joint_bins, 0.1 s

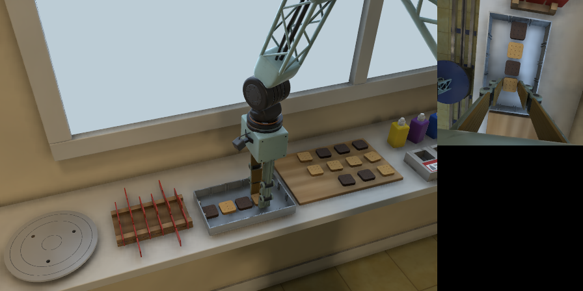R joints -22 42 116 0 22 -68, 664 257 34, 0 0 -100, 100 0 0, 46. Torso joints 107. Camera -145 655 873, 76 -26 -60, -33 -94 -1

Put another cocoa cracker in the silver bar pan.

128 127 128 128 129 128 82 128
